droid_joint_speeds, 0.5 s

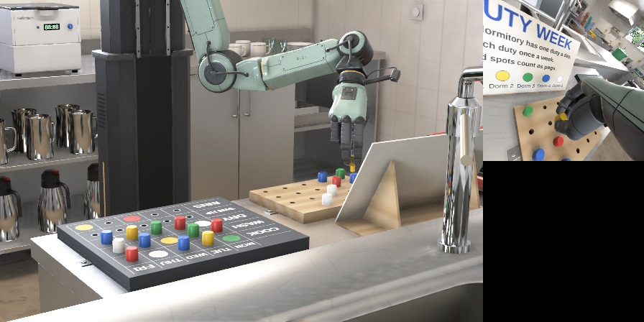R joints -37 10 97 -38 -103 77, 529 193 81, 0 1 -100, 64 -77 0, 12, tips 20 39 148, 30 70 150, 8 71 150, -13 51 68. Torso joints 784. Camera 1855 -1032 511, -80 55 -24, 57 82 1

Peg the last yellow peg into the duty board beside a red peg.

[0.47, -0.31, 0.39, 0.09, 0.20, -0.41, 1.00, 0.000, 0.002, 0.000, -0.001, -0.003, -0.001, 0.000, 0.000, 0.000, 0.000, 0.000, 0.000, 0.000]
